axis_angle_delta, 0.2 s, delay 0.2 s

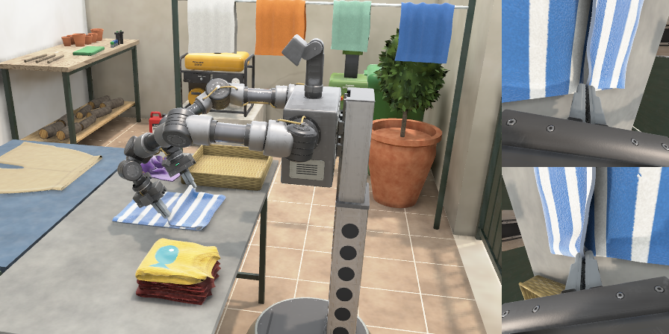R 519 -52 47, -54 14 -83, 84 11 -53, 3. L 539 212 48, -54 -15 -83, -84 9 53, 3. Base. Camera -77 1858 923, 17 -91 -37, -98 -19 1

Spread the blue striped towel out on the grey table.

right position: 0.5 0.0 -1.6; rotation: 0.00 1.00 0.00 1.0; gripper: 0.0
left position: 0.7 0.0 -1.8; rotation: -0.02 1.00 0.10 0.8; gripper: 0.6
base: 0.0 0.0 0.0
